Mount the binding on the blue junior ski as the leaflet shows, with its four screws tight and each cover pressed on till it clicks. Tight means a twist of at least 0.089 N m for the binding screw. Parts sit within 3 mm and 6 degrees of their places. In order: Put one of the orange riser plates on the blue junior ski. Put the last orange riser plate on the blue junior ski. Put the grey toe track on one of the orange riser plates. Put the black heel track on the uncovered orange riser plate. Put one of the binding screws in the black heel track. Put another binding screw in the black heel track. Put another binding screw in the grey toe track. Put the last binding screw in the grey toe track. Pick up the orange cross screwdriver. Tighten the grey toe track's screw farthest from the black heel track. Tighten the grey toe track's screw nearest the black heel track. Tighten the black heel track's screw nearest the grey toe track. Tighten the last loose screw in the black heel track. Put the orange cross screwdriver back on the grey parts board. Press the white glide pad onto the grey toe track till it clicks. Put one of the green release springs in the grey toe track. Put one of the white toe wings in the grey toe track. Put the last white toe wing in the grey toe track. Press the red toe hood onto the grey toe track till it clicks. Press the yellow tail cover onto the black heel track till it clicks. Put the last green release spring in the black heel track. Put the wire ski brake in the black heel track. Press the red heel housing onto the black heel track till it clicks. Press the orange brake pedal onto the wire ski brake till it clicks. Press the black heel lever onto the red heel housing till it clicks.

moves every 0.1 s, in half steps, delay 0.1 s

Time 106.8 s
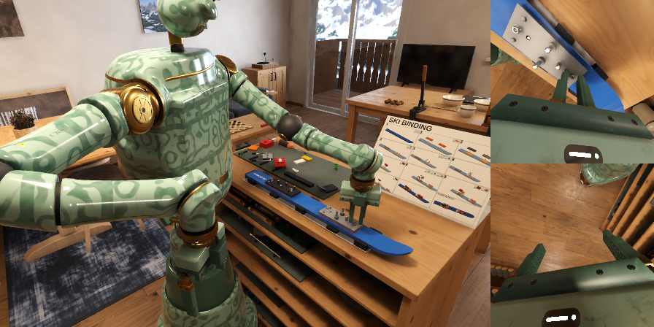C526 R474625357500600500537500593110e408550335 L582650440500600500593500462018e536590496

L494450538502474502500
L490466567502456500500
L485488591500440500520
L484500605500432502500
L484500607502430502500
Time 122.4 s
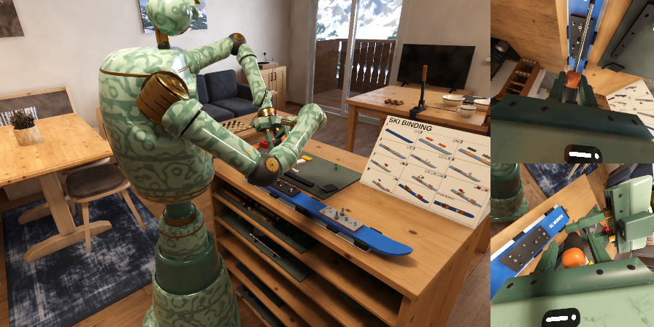C526 R528615516457568559489430571056e508595429 L527619519521577440587513547026e491527598

R498498499500500500460
R500498500500500500460
R501502498500500500490
R501500498500500500490
R500500500500500500490
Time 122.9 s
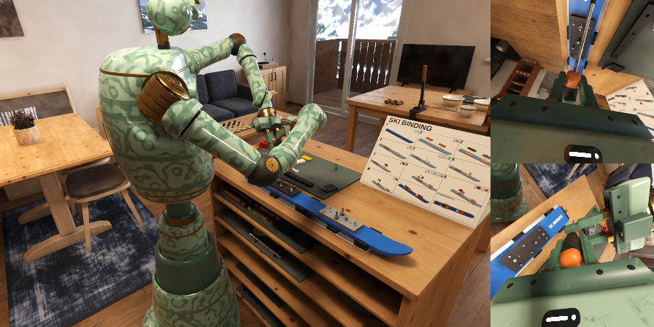C526 R528615516456567560489430571031e508595429 L527620519521577440587513547026e491527598

hold
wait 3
L498498499501502498524
hold
hold
R498498499
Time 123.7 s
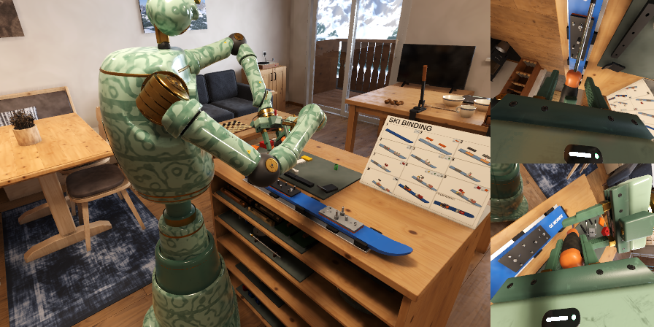C526 R528615516457567560489430571031e508595429 L526619518521577440588513547050e491527598

L498496504
L496484512
L491472522
L487462531
L482456540
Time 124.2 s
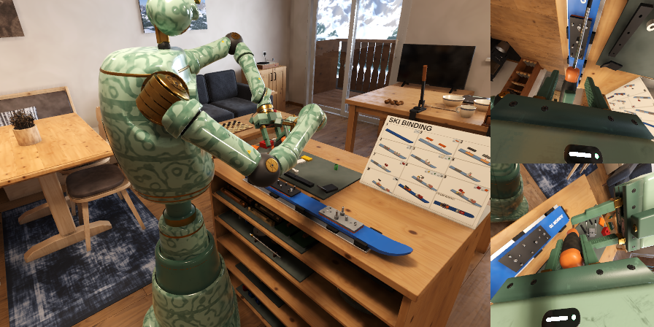C526 R528615516456567560489430571031e508595428 L525615522521577440588512547050e487527602

L476462553504500502500
R502498496503494495500 L465474565507500504500e436488544
R510498485514474476500e496506503 L453492577513502504500e436474535
R521498468524454456500e496506498 L446506585517502506500e431482535
R532496449526446448500e502498487 L444514590517502506500e425498538
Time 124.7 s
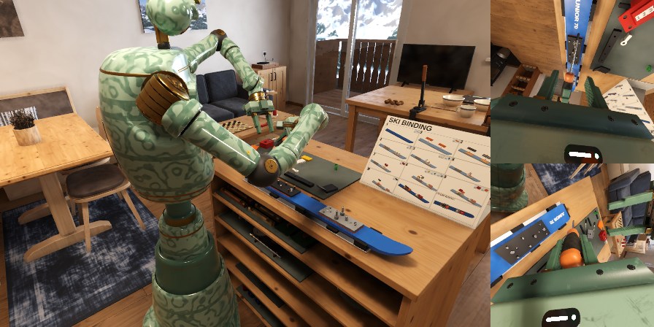C526 R529615514457568559471428563031e508595429 L516609539519582446588511547050e470523615

R540494437524444447500e507490481 L443516592519502507500e419508538
R545492433520442447500e512484481 L443516592519502507500e414516533
R545490433515442447500e513482482 L444516590519502507500e411524531
R543488437512442450500e514480485 L445516589520500505500
R538490443508442453500e513482488 L446514585520500505500e407544521
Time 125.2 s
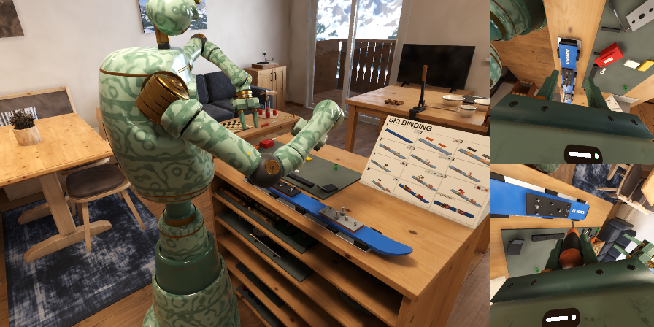C526 R541613497463577551416448517031e509593424 L501612564514590459588508547050e446527625

R531490451505448458500 L452512574517502506500e435516505
R529490456504454464500 L459512564514502507500e464468496
R529492456502454465500 L460512567515500505500
R533490452501444462500e515472483 L453512580517500506500
R535486448498434459500e519460471 L444510590519500507500
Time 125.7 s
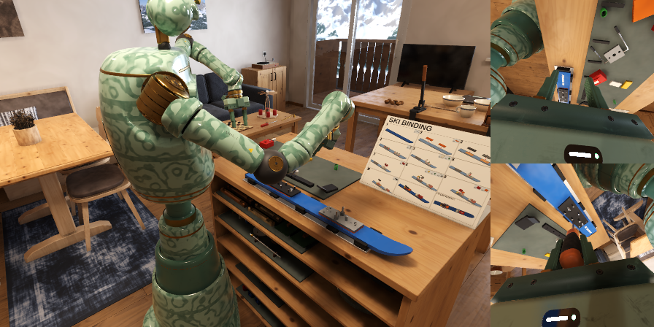C526 R550611484471587539406483470030e512589421 L490616583510595471588505547050e429527626

R537488445496428458500e519458467 L442512594520500505500
R537490445496426460500e515462470 L442512594520502505500
R537490445494426463500e512466472 L442512594521502508500
R538490443492424467500e510468476 L442512594521502508500
R538494441491422473500e507472481 L445512591520500505500
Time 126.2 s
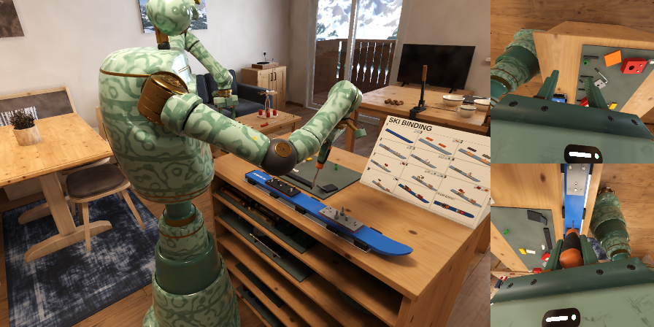C526 R560609469485597520446509416030e516579414 L474620608504599488588502547050e423513621

R538494441490422475500e504478482 L450510582518500504500
R539494439491422478500e502482483 L462506563513502504500
R540498437489420481500e501490489 L473504545509500504500
R544498435491420487500e502490492 L486502524505500503500
R544500435492420489500e501496494
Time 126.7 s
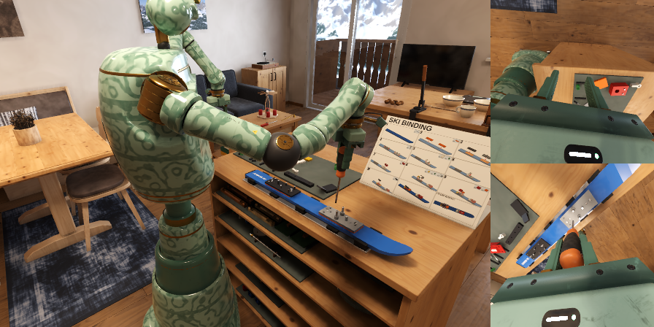C526 R571608452496600504520505402030e518573409 L464622625501600499589500546050e420509619

R538510443496420491500e499508502
R528524458496426496500
R513532478497454496500
R503532495
R500520500
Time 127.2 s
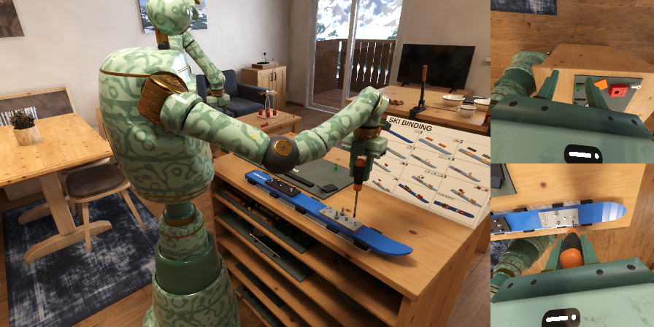C526 R579613441500600499570500429030e517575410 L464622625501600500589500546050e420509619

R500506500500500500500
hold
R497498501
hold
hold
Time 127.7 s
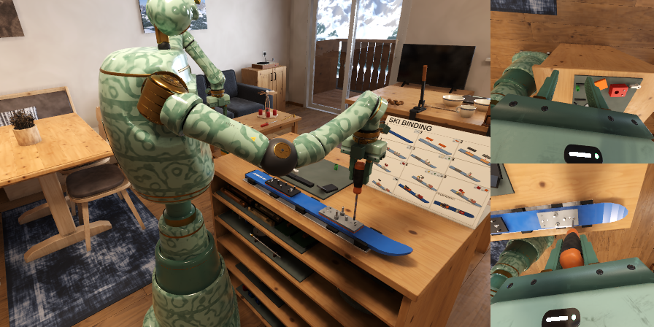C526 R579614441500600499571499429030e516577410 L464622625500600500589500546050e420509619

R505504498
R510510498502500501500
hold
R503502499
R500504500
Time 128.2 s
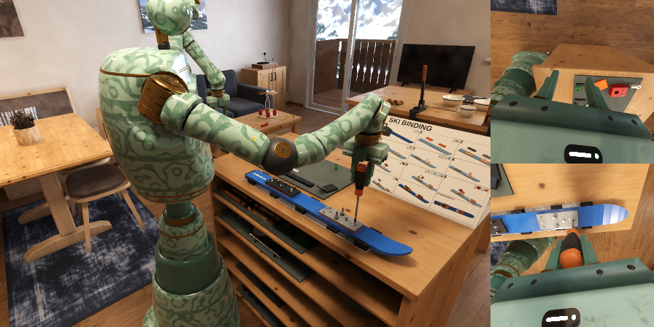C526 R580616441499600500571500429030e517577412 L464622625500600500589500546050e420509619

R500508500
R498510499
R498512499
hold
hold
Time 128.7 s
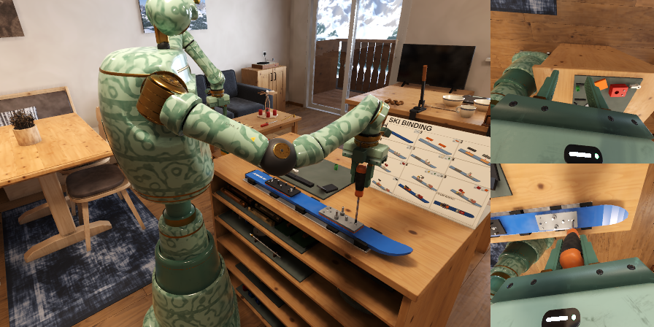C526 R581617441500600500571499429030e516578412 L464622625501600500589500546050e420509619

hold
R500510500501548503500
R502510501502596501500
R502510501502614501500
R502508501502616501500
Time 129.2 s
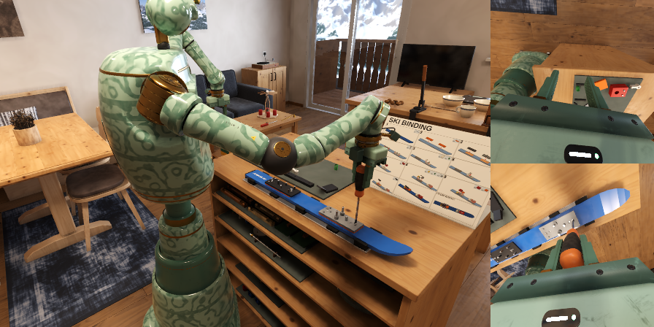C526 R581617441500600500532500405030e517577412 L464622625501600500589500546050e420509619

R500508500501616503500
R500508500501616503500e499502502
R503508499500616500500
R503506499500616500500
R502506496500616500500
